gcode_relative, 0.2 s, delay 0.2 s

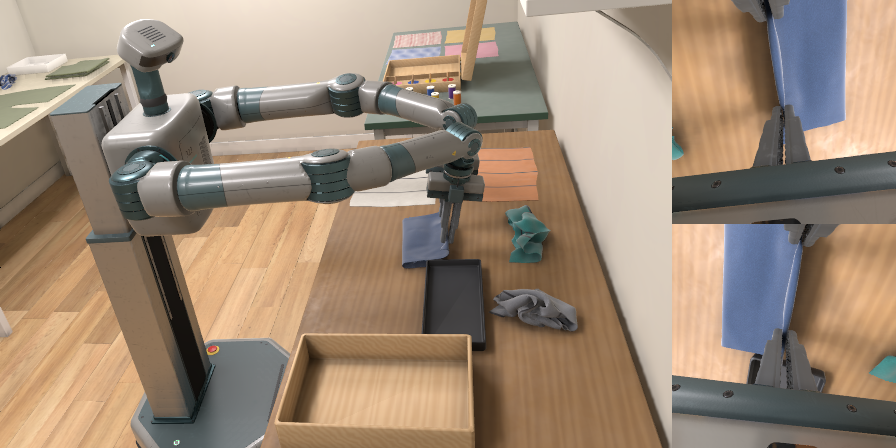R 743 -80 54, -17 1 -99, 99 1 -17, 7. L 743 46 54, -17 0 -99, -99 -1 17, 4. Base. Camera 711 -1421 895, -15 85 -50, 99 10 -13

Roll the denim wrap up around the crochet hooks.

T1 G91 G1 X0.6 Y0.0 Z-8.3 A0.0 B0.1 C0.0 S5.3
T2 G91 G1 X0.8 Y-0.1 Z-7.6 A0.0 B0.0 C0.0 S0.0
